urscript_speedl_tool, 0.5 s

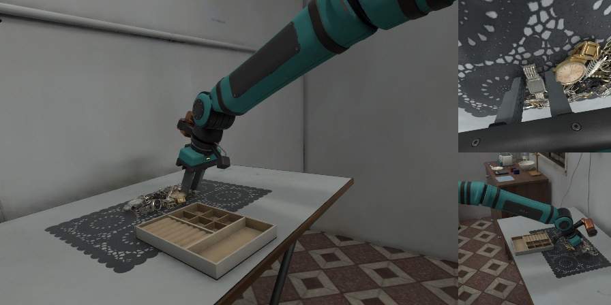R -115 214 721, -35 90 25, -58 0 -82, 28. Camera 234, -1 17 99, 100 5 0

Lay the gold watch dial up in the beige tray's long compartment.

speedl(in_tool([0.000, 0.001, 0.000, 0.00, 0.00, 0.00]), a=5)
rq_move(221)
